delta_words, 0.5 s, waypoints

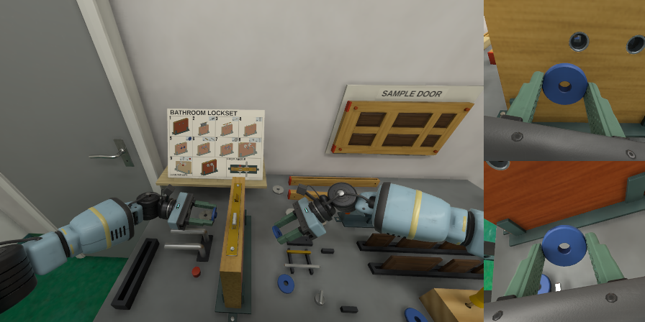R 119 484 315, -77 64 -8, 2 16 99, 48. L -101 470 370, 99 12 -8, -10 17 -98, 48. Base. Head 2 35. Camera 1430, 0 57 82, 100 0 0

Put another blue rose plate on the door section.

R left 70 up 15 away 27 tipaway 11 tipleft 32 close 10 L right 17 up 3 near 14 tipnear 5 ccw 4 tipright 6 close 10 B500500500 E500500
